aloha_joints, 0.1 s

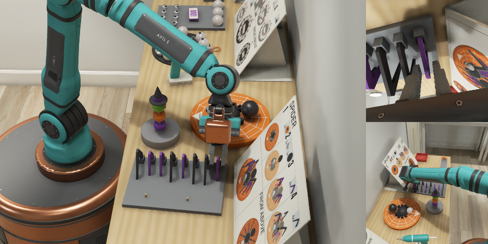R joints 22 8 105 -37 58 83, 666 -372 868, 1 -56 -83, 100 3 0, 21. Camera 798 -1572 2042, -14 75 -65, 99 16 -3
[0.390, 0.132, 1.829, -0.646, 1.016, 1.457, 0.19]

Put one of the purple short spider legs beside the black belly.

[0.389, 0.135, 1.825, -0.645, 1.023, 1.464, 0.00]
